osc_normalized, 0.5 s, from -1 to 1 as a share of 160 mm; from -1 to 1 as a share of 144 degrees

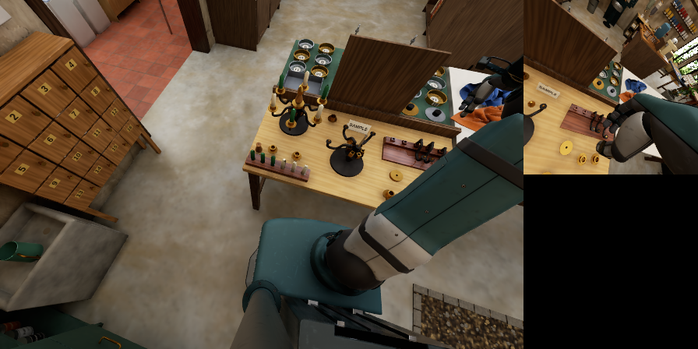R 548 -352 412, -21 5 -98, 84 -50 -21, 24, tips 15 27 124, 24 66 126, 6 67 125. Base. Camera 0 184 886, 43 8 -90, 17 -98 0

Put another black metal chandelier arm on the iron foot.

[0.049, -0.559, -0.150, 0.022, -0.100, -0.184, 0.48, 0.000, 0.000, 0.000, 0.000, 0.000, 0.000, 0.000, 0.000, 0.000, 0.000, 0.000, 0.000]
